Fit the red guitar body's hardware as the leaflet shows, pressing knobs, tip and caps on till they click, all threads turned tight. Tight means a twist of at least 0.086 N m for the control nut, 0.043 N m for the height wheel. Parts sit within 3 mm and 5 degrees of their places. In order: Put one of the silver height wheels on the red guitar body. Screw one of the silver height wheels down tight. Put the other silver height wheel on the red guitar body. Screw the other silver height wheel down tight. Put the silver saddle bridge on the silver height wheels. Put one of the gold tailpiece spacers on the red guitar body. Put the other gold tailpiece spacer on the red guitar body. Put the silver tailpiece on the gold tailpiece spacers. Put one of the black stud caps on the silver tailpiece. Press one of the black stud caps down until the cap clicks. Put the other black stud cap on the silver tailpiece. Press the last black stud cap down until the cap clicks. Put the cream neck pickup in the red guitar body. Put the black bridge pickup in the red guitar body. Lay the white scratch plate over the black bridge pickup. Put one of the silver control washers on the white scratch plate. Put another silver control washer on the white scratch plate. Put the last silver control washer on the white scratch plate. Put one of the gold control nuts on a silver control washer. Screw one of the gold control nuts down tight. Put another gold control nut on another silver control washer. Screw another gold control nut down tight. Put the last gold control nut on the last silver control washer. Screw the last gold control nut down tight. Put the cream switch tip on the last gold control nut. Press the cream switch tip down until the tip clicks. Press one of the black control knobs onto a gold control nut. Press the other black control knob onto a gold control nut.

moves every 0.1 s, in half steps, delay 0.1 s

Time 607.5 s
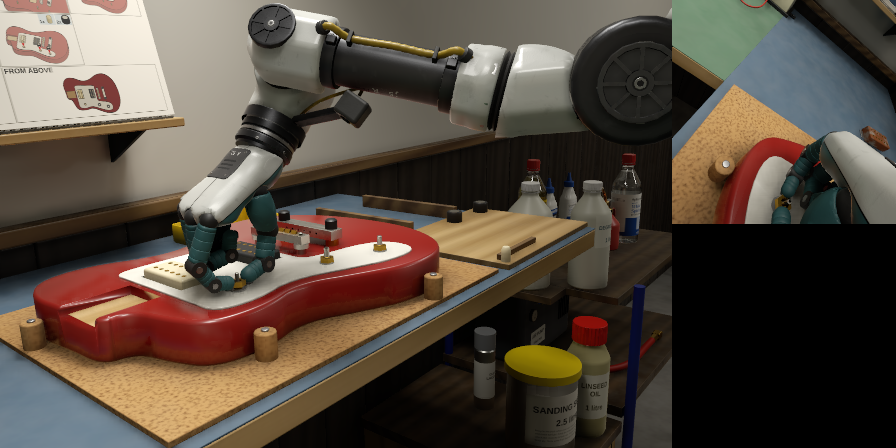C514 R477547395500600500427500432002t518533606i518558608m507543566r490540559l479540554e563500378

hold
hold
Rm500501498r499501499l500501499
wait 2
Rm500501500r500502499
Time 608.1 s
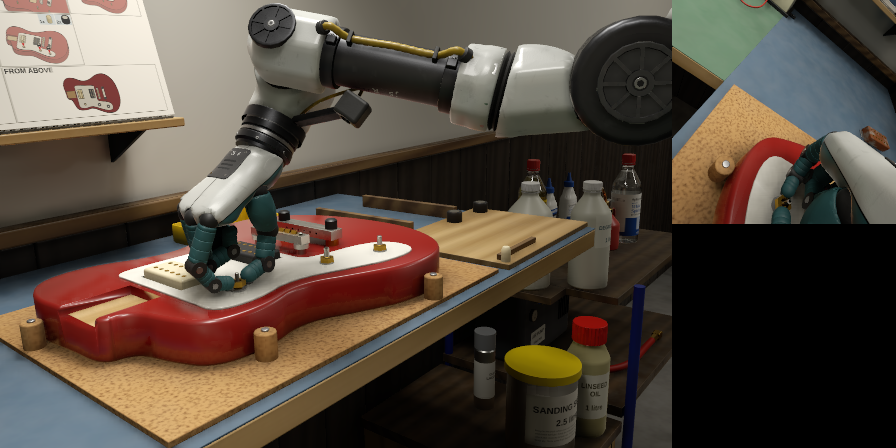C514 R477547395500600500427500432003t518533606i518558608m507545563r490543556l478542551e563500378

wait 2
Rt500503499i500499499m500499501r500499501l500500501
Rt500498500i500504500m500499502r500498502l500499502
Rt499498500i501505500m500499503r500499503
Rt496498500i504503500r500499503l501500502
Rt492500500i508499500m500500502l501500502
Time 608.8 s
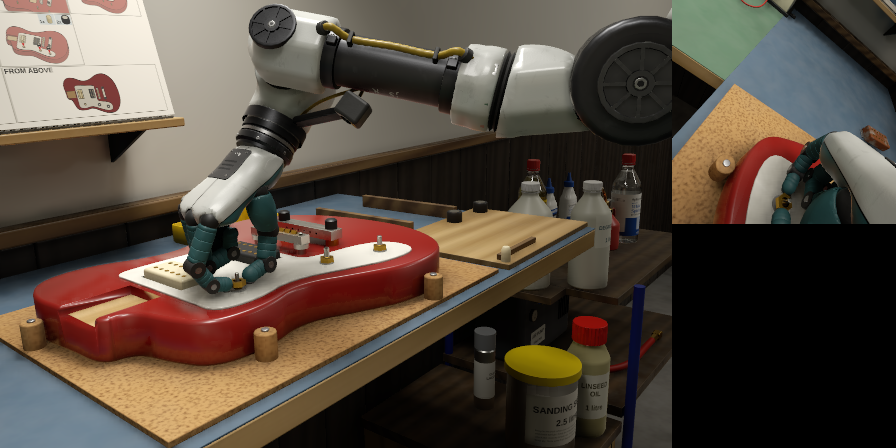C514 R477547395500600500427500432007t516532606i520563608m507544566r490541559l478541553e563500378

Rt491502500i509496500m500500502r500500502
Rt493503500i506496500
Rt498504499i501495499l500500501
Rt503506499i497493498m500500501r500500501
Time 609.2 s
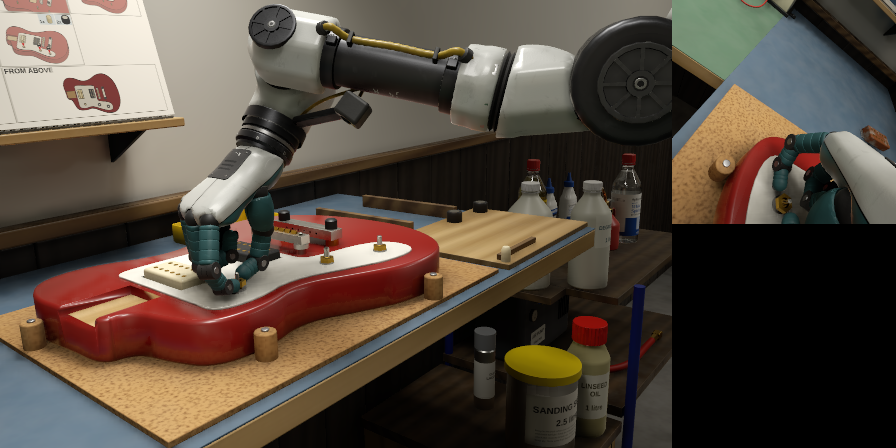C514 R477547395500600500427500432002t507534606i528558608m507544568r490541561l479541555e563500378

Rt505507499i495492498
Rt506505499m500500501
Ri496496498l500500501
Rt506504498
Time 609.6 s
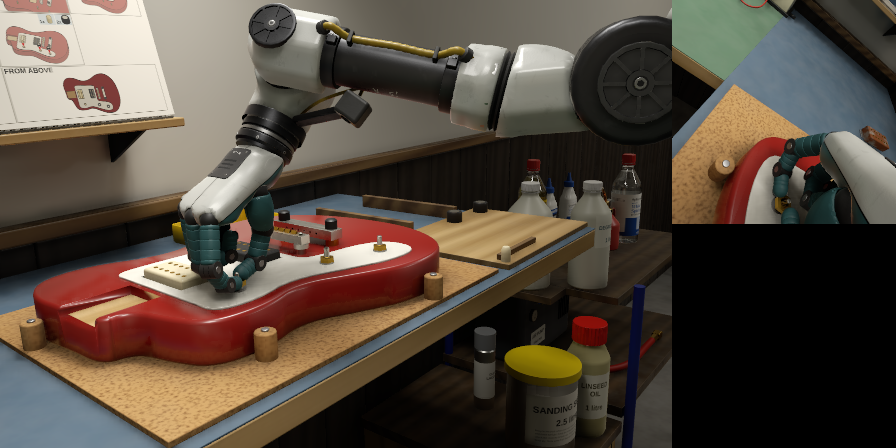C514 R477547395500600500427500432000t510536607i525555608m507544569r490541562l478541556e563500378

Rt506504498i497497497m500500501r500500501
Rt507504497i497497497
Ri496496497
Rt506505497
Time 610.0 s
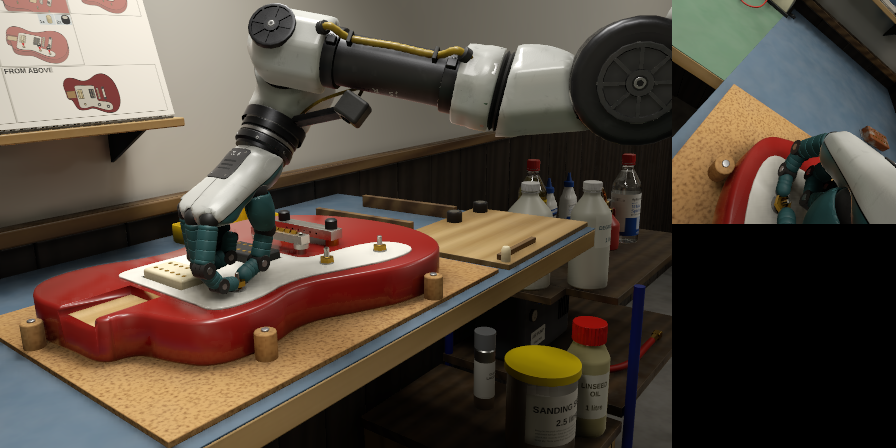C514 R477547395500600500427500432001t514535607i522557608m507544570r490541562l478541556e563500378

Rt506505497
hold
Rt503499500i499501500
Rt502498500i498504500
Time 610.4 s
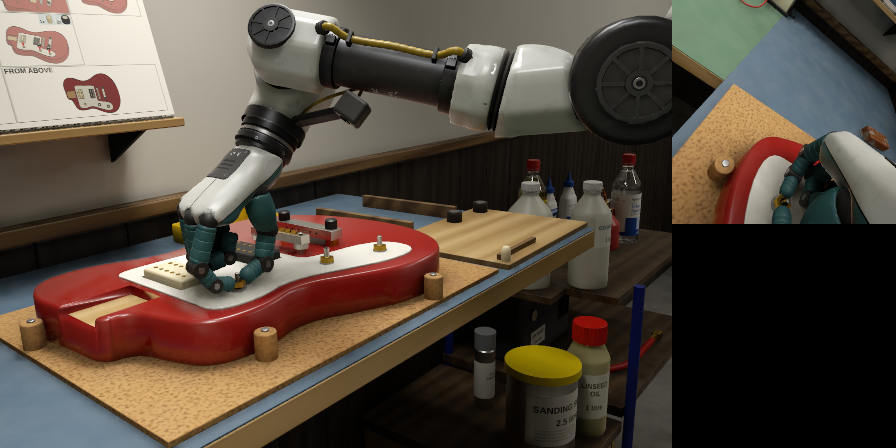C514 R477547396500600500427500432002t518534606i519558609m507544570r490541562l478541557e563500378

Rt501497500i499505499
Rt498498500i502503500
Rt493499500i507500500
Rt489501500i509497500
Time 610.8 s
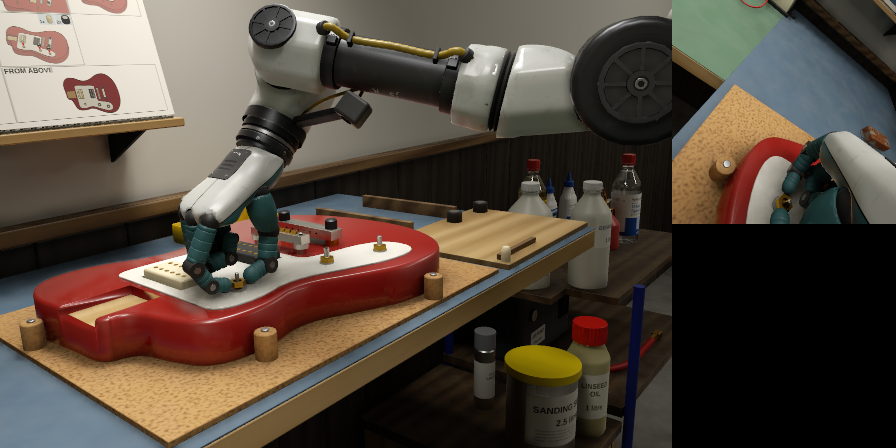C514 R477547395500600500427500432007t516531606i521562608m507544570r490541562l478541557e563500378

Rt490502500i508496500
Rt495504500i503495499
Rt501506499i498494498
Rt505508499i495492498
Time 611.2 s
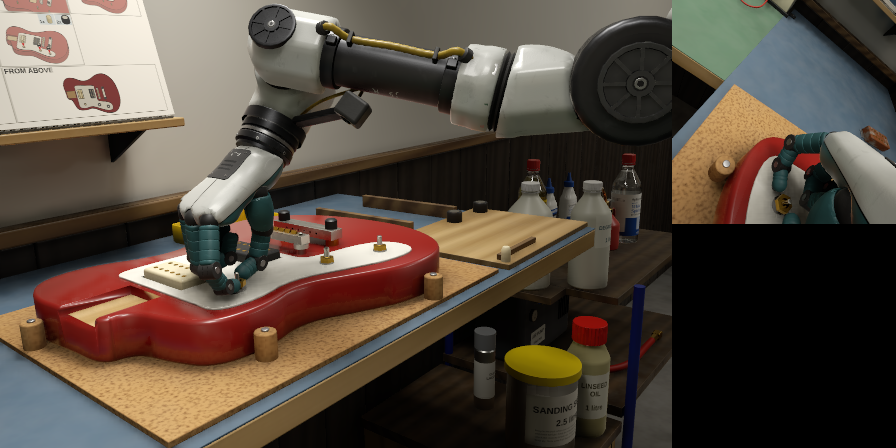C514 R477547395500600500427500432000t507535606i527556607m507544570r490541562l478541556e563500378

Rt506506499
hold
Rt506504498i497496497
hold
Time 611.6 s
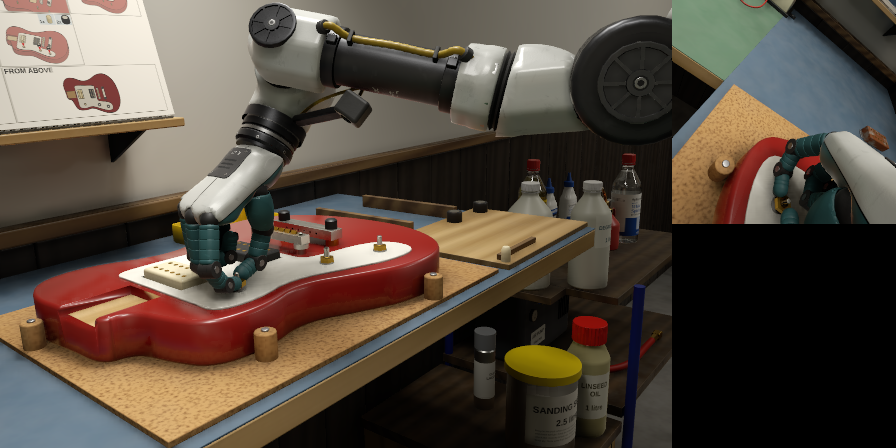C514 R477547395500600500427500432000t510536607i525555609m507544570r490541562l478541557e563500378

Rt506504497i496496497
Rt507504497i496496497
Ri496496497
Rt506505497
